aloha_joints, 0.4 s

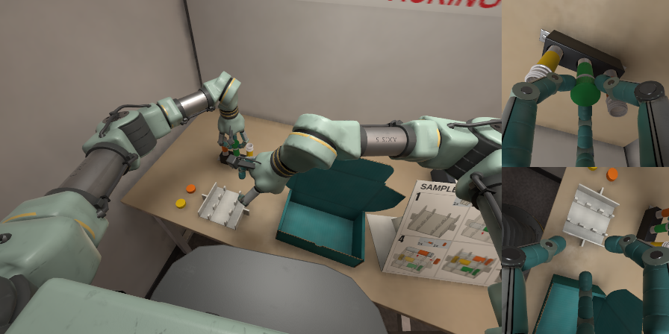R joints 86 20 -87 126 -132 80 -78, 386 76 241, 13 48 -87, 96 -27 -1, 51, tips 0 -34 147, 29 17 146, -29 17 146. L joints 75 25 -75 66 -142 103 142, 641 183 137, 12 -2 -99, -69 72 -10, 28, tips 0 21 145, 17 -11 145, -21 -13 146. Torso joints 434. Base. Camera 105 15 665, 63 12 -77, 19 -98 0
[1.306, 0.432, -1.317, 1.160, -2.473, 1.803, 2.472, 0.20, 0.000, 0.021, 0.145, 0.017, -0.011, 0.145, -0.021, -0.013, 0.146, 1.496, 0.349, -1.527, 2.196, -2.304, 1.400, -1.369, 0.36, 0.000, -0.034, 0.147, 0.029, 0.017, 0.146, -0.029, 0.017, 0.146, 0.434, 0.000, 0.000, 0.000]

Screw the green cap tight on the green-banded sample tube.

[1.367, 0.463, -1.456, 1.207, -2.342, 1.713, 1.754, 0.09, 0.000, -0.002, 0.132, -0.012, 0.007, 0.123, 0.013, 0.007, 0.121, 1.498, 0.348, -1.527, 2.202, -2.308, 1.403, -1.363, 0.36, 0.000, -0.034, 0.147, 0.029, 0.017, 0.147, -0.029, 0.017, 0.147, 0.434, 0.000, 0.000, 0.000]
